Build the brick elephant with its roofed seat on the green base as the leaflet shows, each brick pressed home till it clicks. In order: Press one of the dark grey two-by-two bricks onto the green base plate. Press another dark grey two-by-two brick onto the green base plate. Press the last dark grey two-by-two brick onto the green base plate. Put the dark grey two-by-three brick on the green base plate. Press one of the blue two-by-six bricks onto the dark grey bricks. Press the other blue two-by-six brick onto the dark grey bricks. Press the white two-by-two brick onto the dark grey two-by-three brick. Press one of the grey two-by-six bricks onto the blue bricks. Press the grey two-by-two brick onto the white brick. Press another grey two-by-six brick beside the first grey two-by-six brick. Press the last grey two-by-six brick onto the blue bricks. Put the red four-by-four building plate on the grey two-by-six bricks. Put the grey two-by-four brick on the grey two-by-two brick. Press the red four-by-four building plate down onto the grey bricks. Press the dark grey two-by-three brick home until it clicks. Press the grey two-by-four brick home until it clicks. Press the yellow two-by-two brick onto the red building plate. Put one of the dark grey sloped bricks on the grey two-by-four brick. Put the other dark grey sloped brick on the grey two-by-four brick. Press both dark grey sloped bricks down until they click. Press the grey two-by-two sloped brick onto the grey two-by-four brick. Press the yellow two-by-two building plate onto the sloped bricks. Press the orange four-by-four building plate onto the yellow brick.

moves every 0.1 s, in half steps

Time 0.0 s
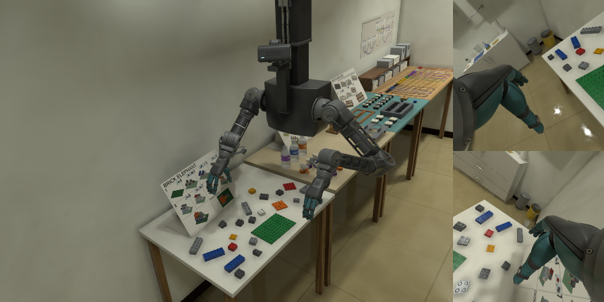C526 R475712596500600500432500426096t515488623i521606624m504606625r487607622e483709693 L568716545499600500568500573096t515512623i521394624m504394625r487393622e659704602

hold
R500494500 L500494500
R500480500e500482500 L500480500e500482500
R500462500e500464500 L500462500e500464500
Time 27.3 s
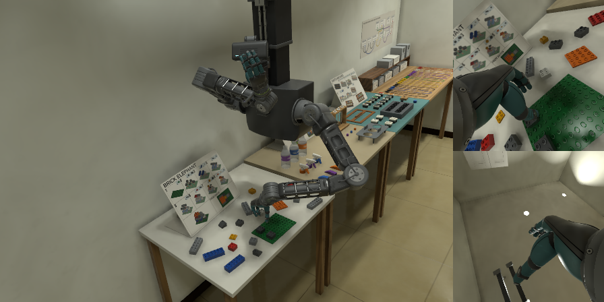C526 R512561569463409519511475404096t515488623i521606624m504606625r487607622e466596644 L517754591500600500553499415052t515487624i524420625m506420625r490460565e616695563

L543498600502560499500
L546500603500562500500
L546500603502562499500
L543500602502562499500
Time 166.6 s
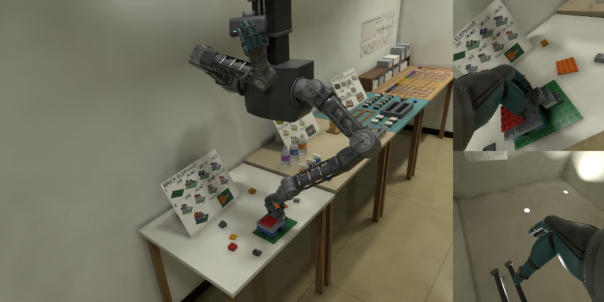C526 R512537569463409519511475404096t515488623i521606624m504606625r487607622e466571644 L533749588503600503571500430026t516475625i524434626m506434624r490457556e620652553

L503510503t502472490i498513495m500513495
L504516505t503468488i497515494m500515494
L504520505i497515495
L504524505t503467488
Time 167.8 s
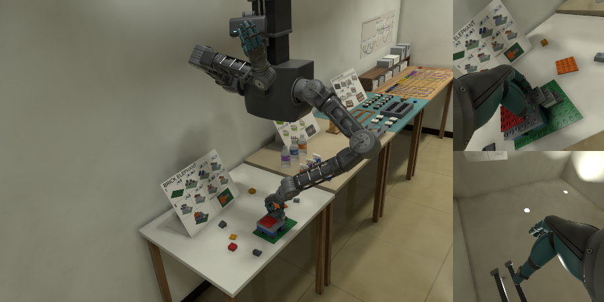C526 R512537569463409519511475404096t515488623i521606624m504606625r487607622e466572644 L534750588503600502571499430026t516474624i523434625m507434625r490457556e620652553

hold
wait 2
L504504505t501483496i499508498m499508498
L504502505t500501500i500501500m500501500
L504498505t500502500i500498500m500498500
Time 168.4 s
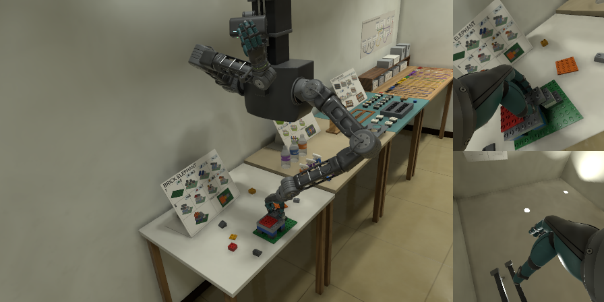C526 R512537569463409519511475404096t515488623i521606624m504606625r487607622e466571644 L534750588503600503571500430028t516477624i523433625m507433625r490457556e621652553

L503492503t500504500i500496500m500496500
L501476502t500508500i500490500m500490500r500501502
L498462501t500508500m500491500r500501505
L500470500t500504500i501494500m500494500r500501505
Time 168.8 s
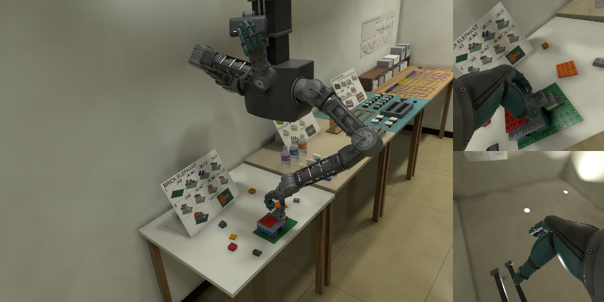C526 R512537569463409519511475404096t515488623i521606624m504606625r487607622e466571644 L534745589503600503571500430045t515484624i523424625m507424625r490458559e622650553

L500488500r500501505
Lr500501505
Lr500501504
Lr500501503
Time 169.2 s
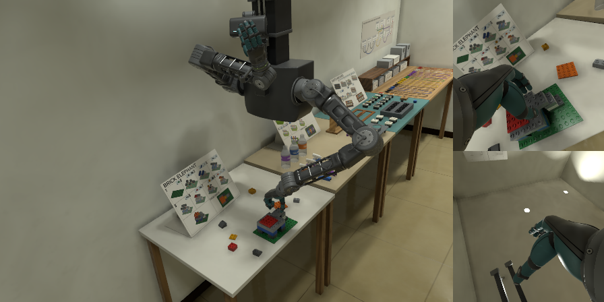C526 R512537569463409519511475404096t515488623i521606624m504606625r487607622e466571644 L534744589503600503571500430046t515484624i524423625m507423625r490459565e622649552

L502490501499500502500t500495500i500505500m500505500r500501502
L508474506497498505500
L513472509497496505500t499495500i500505500m500505500
L516492510497496503500t499496500i500505500m500505500
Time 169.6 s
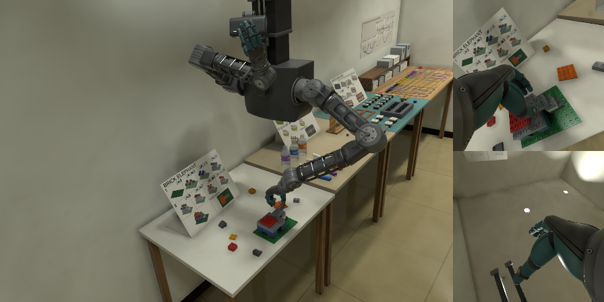C526 R512537569463409519511475404096t515488623i521606624m504606625r487607622e466571644 L536740590501600501572500431036t515479624i524428625m507428625r490460566e626646553

L513506509t500496500i500505500m500505500
L508508506t500496500i500505500m500505500
L502504501t500496500i500505500m500505500
Lt500496500i500505500m500505500
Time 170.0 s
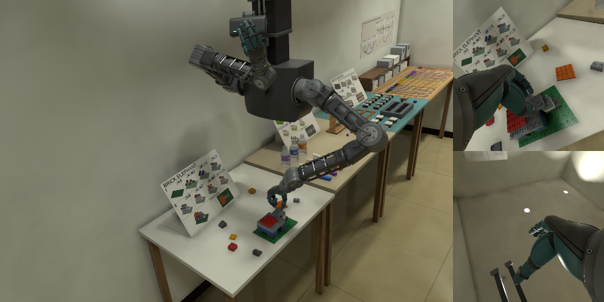C526 R512537569463409519511475404096t515488623i521606624m504606625r487607622e466571644 L537741591500600500573500431025t515474624i524435625m507435625r490460566e627646553

L500502500t500495500i500505500m500505500
L500502500t500495500i500505500m500505500
L500504500t500495500i500505500m500505500
Lt500495500i500505500m500505500
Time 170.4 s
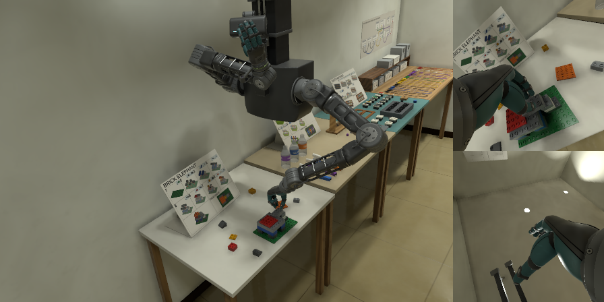C526 R512537569463409519511475404096t515488623i521606624m504606625r487607622e466571644 L537742591500600500573500431013t515469625i524441626m507441625r490460566e627646553

L500502500t500495500i500506500m500505500
L500502500t500495500i500506500m500505500
Lt500495500i500506500m500505500
L500502500t500495500i500505500m500505500
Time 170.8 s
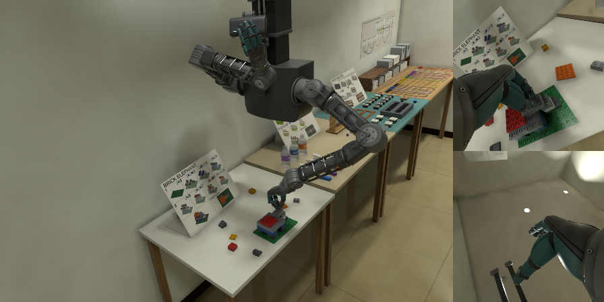C526 R512537569463409519511475404096t515488623i521606624m504606625r487607622e466571644 L537742591500600501573500431000t515463625i524447626m507447625r490460566e626647553

L500502500t500495500
L500504500t500495500
Lt500492497i498504498m499504498r500500499
L500502500t501486495i498507497m499507497r500500497
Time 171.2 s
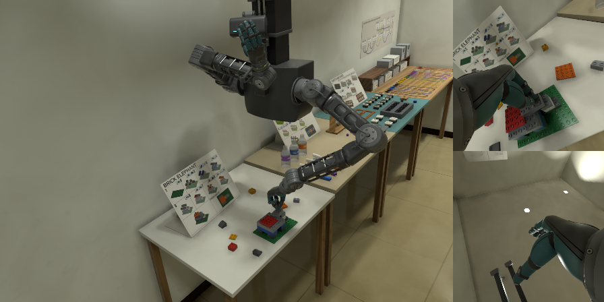C526 R512537569463409519511475404096t515488623i521606624m504606625r487607622e466571644 L537743591500600501573500431000t515458624i524450625m506450625r490460566e626647554

L500506500t501485494i498507497m499507496
L500516500t501488496i498506498r500500497
L500520500t500498499i499501499m500501499r500500497
L500518500i499501499r500500497
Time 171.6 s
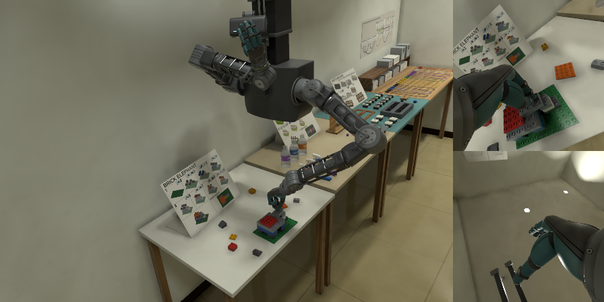C526 R512537569463409519511475404096t515488623i521606624m504606625r487607622e466571644 L537744591500600501573501431000t514459624i523452625m506450625r490460562e626648554

L501522498498500501500t501498499i500499500
L503528497t502491497i499502499m500504498r500499499
L503534497t503479491i498508497m499509495
L503540497t504468484i496513494m498514492r500499499
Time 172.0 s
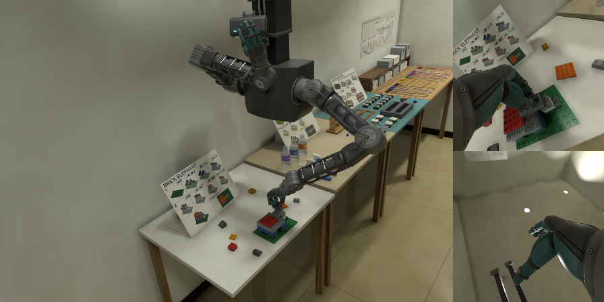C526 R512537569463409519511475404096t515488623i521606624m504606625r487607622e466571644 L536745591499600501573501431000t514458624i523454623m506452624r490459560e625648554

L505542496r500499498
L510538497t505472486r500499497
Lt503479490i495508497m499510496
Lt502484493i496505498m499507497
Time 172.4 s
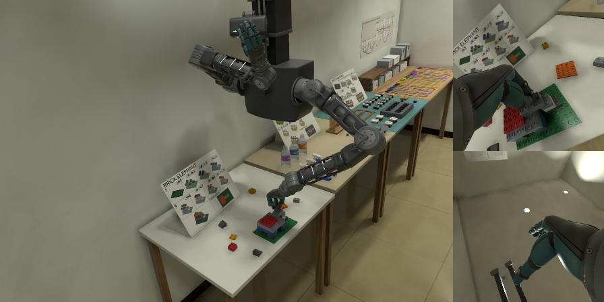C526 R512537569463409519511475404096t515488623i521606624m504606625r487607622e466571644 L536746591499600501573501431000t514454623i522456623m505453622r490458557e625649554

Lt502489496i498503499m500505499r500500501
Lt502495499i501501500m501502501r500500502
L511532501t501497499i501500500m500501501r500501503
L511522501r500501503
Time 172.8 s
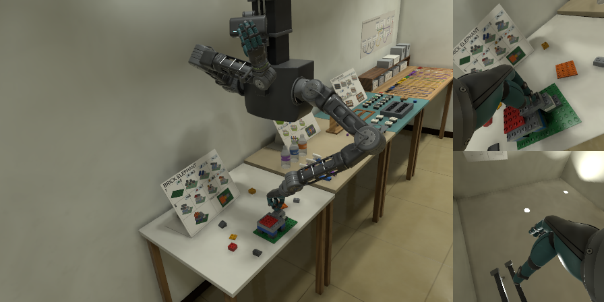C526 R512537569463409519511475404096t515488623i521606624m504606625r487607622e466571644 L536746591499600500573501431000t515455623i523456624m506453623r490458559e625649554

L511510501r500501503
L511496501
L509478502i499500500
L504460501t501496499i499498500m500501499
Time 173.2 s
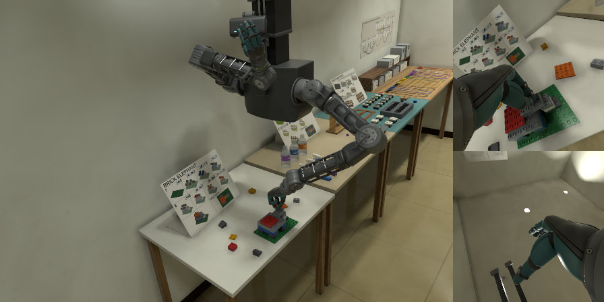C526 R512537569463409519511475404096t515488623i521606624m504606625r487607622e466572644 L537743591500600500573500431000t514457623i524454624m506451625r490459562e626648554

L499460498r500500501
L499478498t501494498i499500499m500502498
Lt502492497i499501499m500504498r499500500
Lt502490496i499502498m499505498r500500499
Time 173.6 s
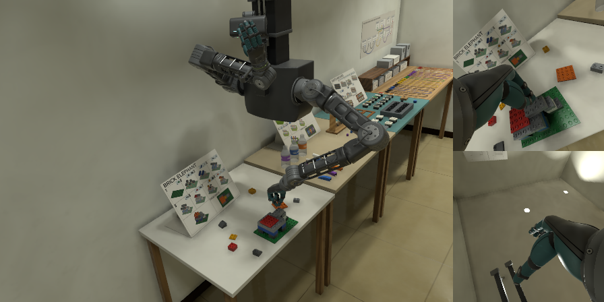C526 R512537569463409519511475404096t515488623i521606624m504606625r487607622e466571644 L537739591500600500573500431000t514457623i523454624m507451624r490459562e628645554

Lt502488496
Lt503487495i499503498m499506497r500500498
Lt502495499i500499500m500502499r500500497
Lt501500500i501497501m500500501
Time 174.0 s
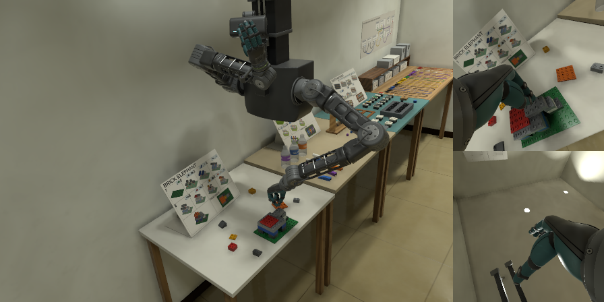C526 R512537569463409519511475404096t515488623i521606624m504606625r487607622e466571644 L537739591500600500573500431000t513457624i523454624m506451625r490459560e628645554

Li502496501m500499501r500499499
Lt500500499r500500502
Lt500501499m500499500r500500503
hold
Lt500499499
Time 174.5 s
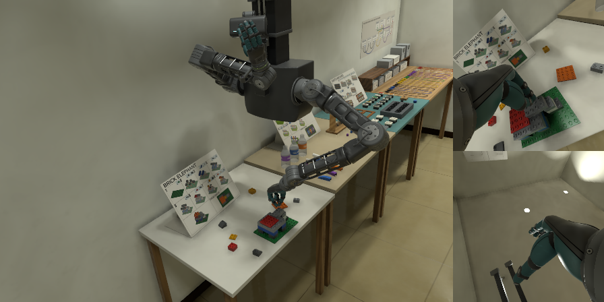C526 R512537569463409519511475404096t515488623i521606624m504606625r487607622e466571644 L537739591500600500573500431000t513458623i523454624m505450625r490459562e628645554

hold
L504496501i502496501r500500499
L507492502
L507504502t500499500
L504522501
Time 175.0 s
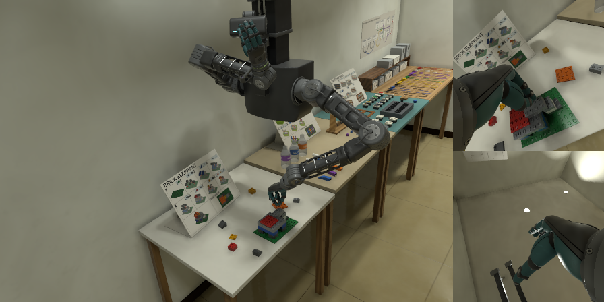C526 R512537569463409519511475404096t515488623i521606624m504606625r487607622e466571644 L538738591500600500573500431000t513458623i524454624m505449625r490459561e629644554

R500500500 L502528499
L502524499t500500499
L500522500e491506497
L501522502i502495501
